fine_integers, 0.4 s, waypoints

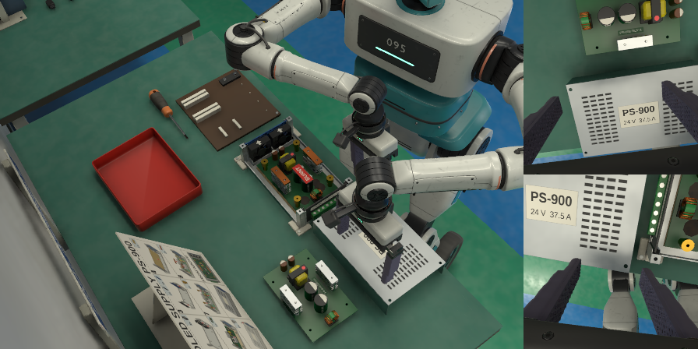R 333 83 113, 4 14 -99, -26 -96 -15, 75. L 518 191 167, 1 0 -100, -26 -97 0, 128. Base. Camera 1035 475 1267, -40 -43 -81, -65 75 -8
33257,8253,11287,-29711,3943,-320,7514,51815,19136,16740,31141,-4046,99,12800,0,0,0

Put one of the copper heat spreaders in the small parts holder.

33114,-8166,10643,-31033,4003,-11,7514,51870,19141,16719,31164,-4067,40,12800,2,0,0
